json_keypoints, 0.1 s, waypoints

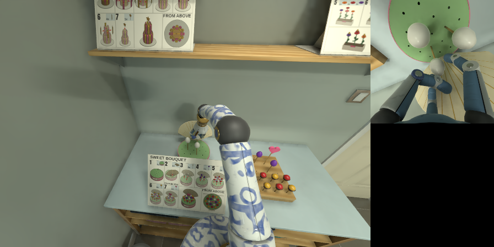R 658 149 986, 20 7 -98, 79 58 20, 50, tips 0 28 102, 31 17 149, -31 17 149. Base. Camera 25 162 1628, 76 10 -64, 12 -99 0
{"arm": {"points": [634.8, 140.8, 1103.4, 630.5, 128.4, 979.1, 686.0, 169.3, 993.0], "thumb": [0.0, 28.2, 102.3], "index": [31.3, 17.4, 149.1], "middle": [-30.9, 17.2, 149.5]}, "base": [0.0, 0.0, 0.000]}

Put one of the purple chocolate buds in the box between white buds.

{"arm": {"points": [634.8, 139.8, 1103.4, 631.3, 129.1, 979.1, 685.2, 168.6, 992.9], "thumb": [0.0, 28.5, 101.3], "index": [29.2, 17.4, 146.3], "middle": [-29.3, 16.9, 146.3]}, "base": [0.0, 0.3, 0.000]}
